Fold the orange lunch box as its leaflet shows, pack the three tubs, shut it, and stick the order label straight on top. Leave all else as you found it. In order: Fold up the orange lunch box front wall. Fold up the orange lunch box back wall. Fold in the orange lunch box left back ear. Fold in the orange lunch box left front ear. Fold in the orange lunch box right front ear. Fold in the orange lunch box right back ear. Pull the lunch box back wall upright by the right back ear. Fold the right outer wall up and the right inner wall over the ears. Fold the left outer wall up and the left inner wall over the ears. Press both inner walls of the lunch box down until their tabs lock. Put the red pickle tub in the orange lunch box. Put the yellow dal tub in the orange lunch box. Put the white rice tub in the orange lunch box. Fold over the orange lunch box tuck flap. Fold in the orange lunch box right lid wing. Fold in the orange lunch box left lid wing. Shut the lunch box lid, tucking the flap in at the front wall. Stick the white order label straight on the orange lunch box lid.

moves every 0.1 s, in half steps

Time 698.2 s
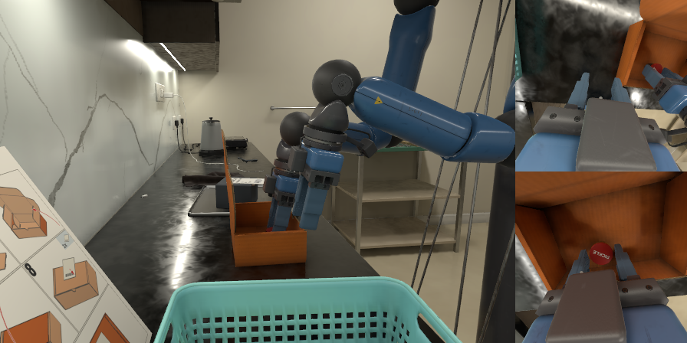C511 R509569436479598497487500599049e586516485 L519549396480598508488490599044e608515395

R504456504
R501436514500500502500
R500422532500500504500
R500444564500500506500
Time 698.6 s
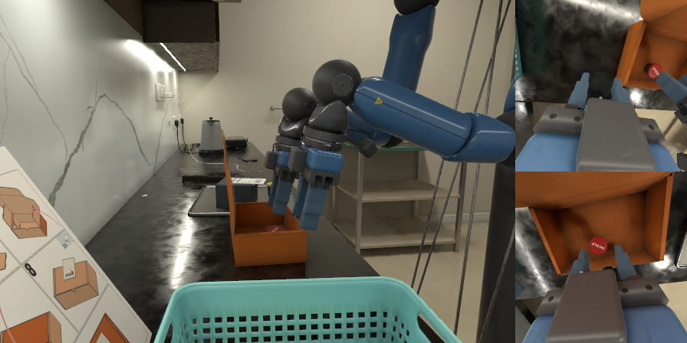C511 R509557439478597497487500599049e586517486 L519549396480598508488489599044e608515395

R501478594500502506500
R502496608500502506500
R504500610500500506500
R502504608502500506500
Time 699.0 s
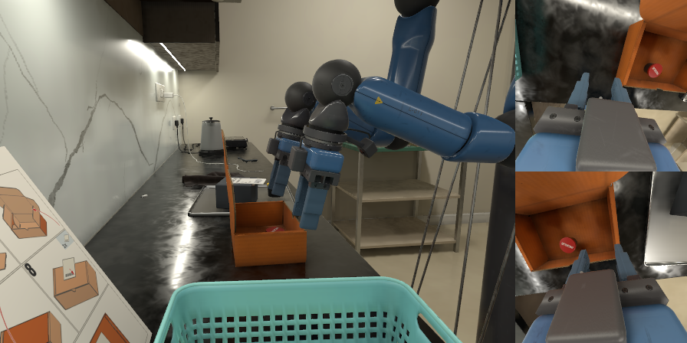C511 R510552462473596496488501599049e595519495 L519549396480598508488489599044e608515395

R502504608502500506500
R502502608500500506500
R502502608500500506535
R502504608502500506500
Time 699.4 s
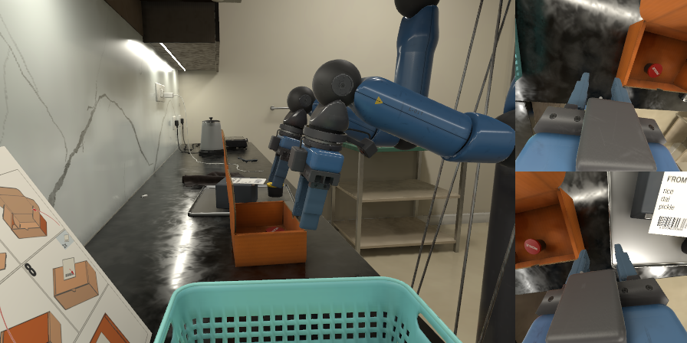C511 R510553483469595495487501599049e605520500 L519549396480598508488489599044e608515395

R502504610502500506500
R502502608
R502502608500502504500
R502504608500502506500
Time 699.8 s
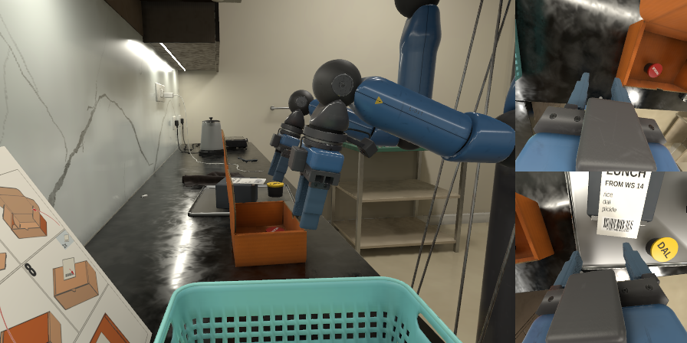C511 R511553507466594495487500599077e607520500 L519549396480598508488489599044e608515395

R502504610502500506500
R502502610502500506500
R502502606502500506500
R501502586
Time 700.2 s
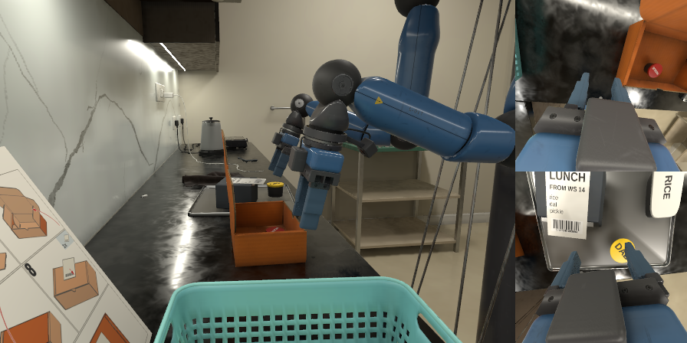C511 R512554534461592495487500599084e604520501 L519549396480598508488489599044e608515395

R501500562500502502500
R500500532500502502500
hold
hold
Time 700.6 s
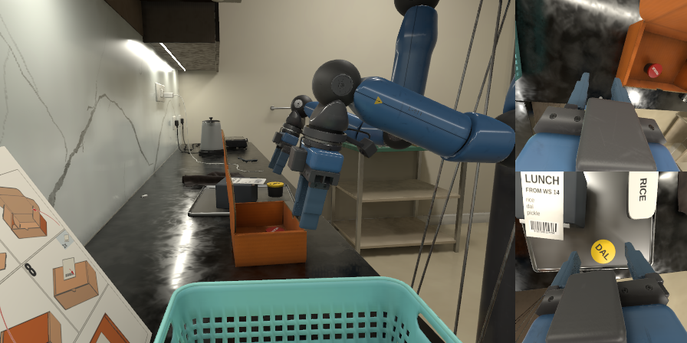C511 R512554543460591495488500599084e601520503 L519549396480598508488490599044e608515395

hold
R500518502
R498538504
R498554506
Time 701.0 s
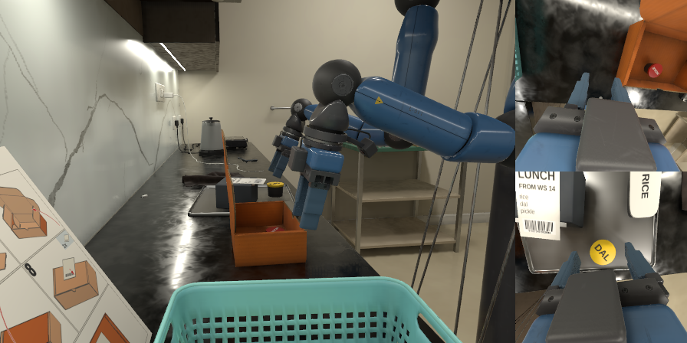C511 R512558543460591495488500599084e602520503 L519549396480598508488490599044e608515395

R500560506
R500552506
R500536504
R500518502
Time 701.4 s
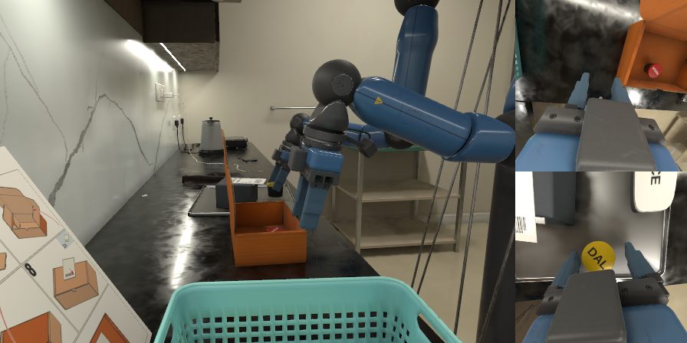C511 R512570544460591495488500599084e602520503 L519549396480598508488490599044e608515395

hold
hold
R500498500500500500460
R500498500500500500460
R500500500500500500460
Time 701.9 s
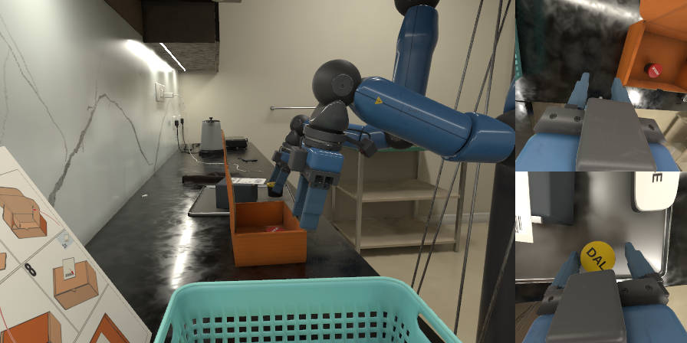C511 R512570544460591495488500599084e602520503 L519549396480598508488490599044e608515395

hold
R500500500500500500460
R500498500500500500460
R500498500500500500490
R500498500500500500490
R500498500500500500490
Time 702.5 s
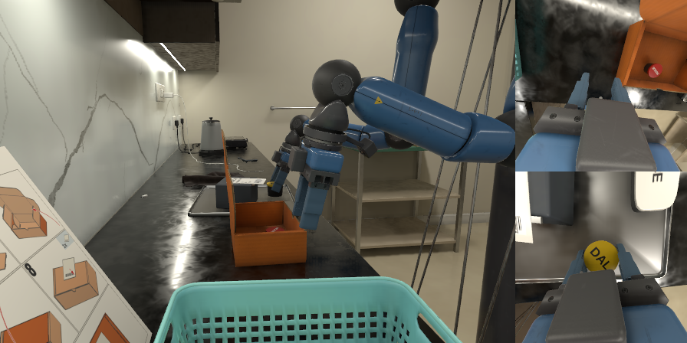C511 R512570544460591495488500599056e602520503 L519549396480598508488490599044e608515395

hold
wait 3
R502474500
R502444498
R500422492
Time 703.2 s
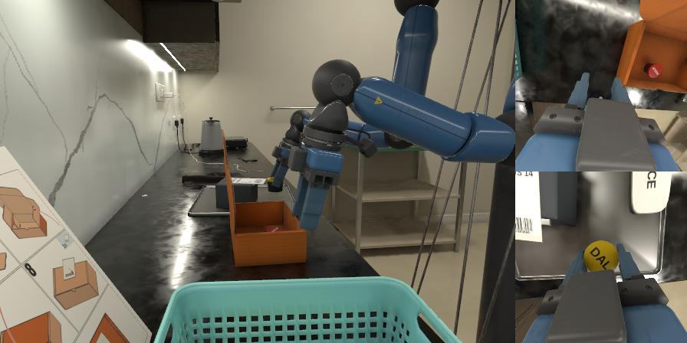C511 R512564544460591495488500599056e602520503 L519549396480598508488490599044e608515395

R497412478
R495432448
R491460419500500500500
R489482405
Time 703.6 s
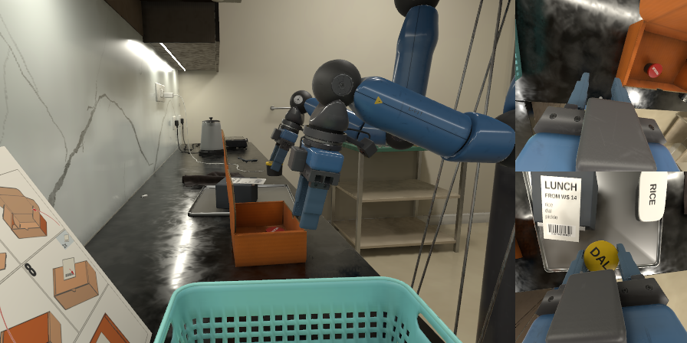C511 R511550533460592496488499599056e603520502 L519549396480598508488490599044e608515395

R490494399
R490502397
R490502399
R492502401
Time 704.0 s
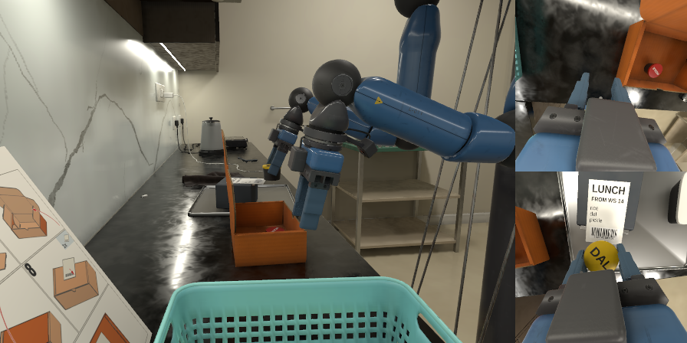C511 R508550511460592496488499599056e607520500 L519549396480598508488490599044e608515395

R490500399
R490500399
R490500399
R490502399
